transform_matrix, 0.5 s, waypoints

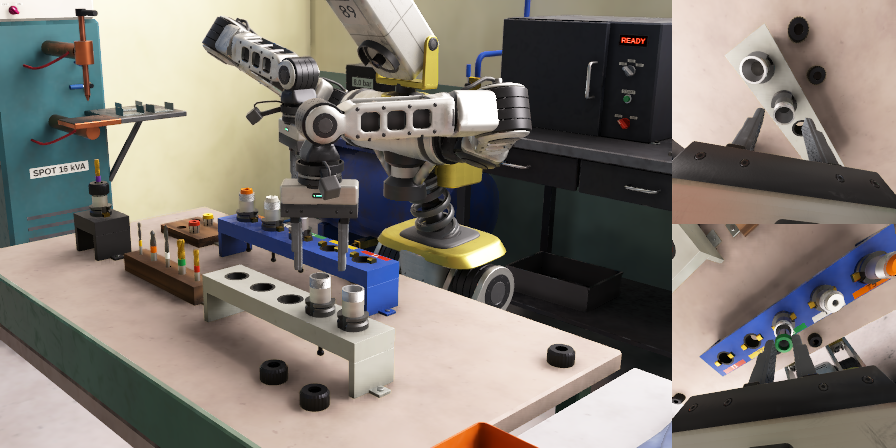R 315 -1 194, 0 0 -100, -30 -95 0, 23. L 519 321 166, 0 0 -100, 74 -67 0, 53. Base. Camera 1236 1234 561, -61 -74 -28, -77 63 0
right matrix: 0.954 -0.300 0.001 0.315 -0.300 -0.954 0.001 -0.001 0.001 -0.001 -1.000 0.194; gripper: 0.023
left matrix: 0.672 0.741 0.003 0.519 0.741 -0.672 0.001 0.321 0.002 0.001 -1.000 0.166; gripper: 0.053
base: 0.000 0.000 0.000

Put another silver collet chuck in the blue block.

right matrix: 0.953 -0.304 0.002 0.315 -0.304 -0.953 0.003 -0.001 0.001 -0.003 -1.000 0.181; gripper: 0.000
left matrix: 0.673 0.740 0.005 0.519 0.740 -0.673 0.002 0.321 0.005 0.002 -1.000 0.153
